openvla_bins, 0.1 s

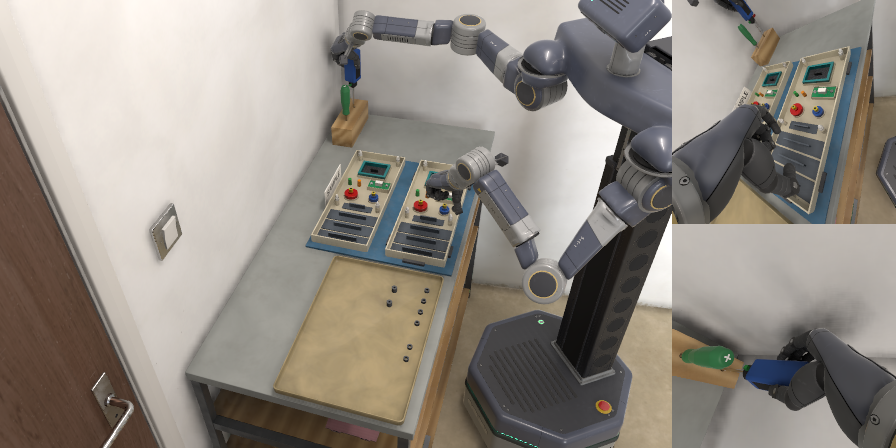R 46 -520 2074, 33 37 87, -83 -32 46, 35, tips 16 20 124, 23 70 126, 5 70 125, -11 70 121, -27 69 109. L 291 -50 1673, 5 75 66, 44 58 -69, 32, tips 16 -14 108, 16 -79 109, 7 -43 74, -10 -40 66, -22 -39 60. Base. Camera 1228, -5 -75 -66

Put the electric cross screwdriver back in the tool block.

128 128 128 128 128 128 53 128 128 128 128 128 128 128 128 128 128 128 128 128 128 128 128 128 128 128 128 128 85 128 128 128 128 128 128 128 128 128 128 128 128 128 128 128 128 128 128
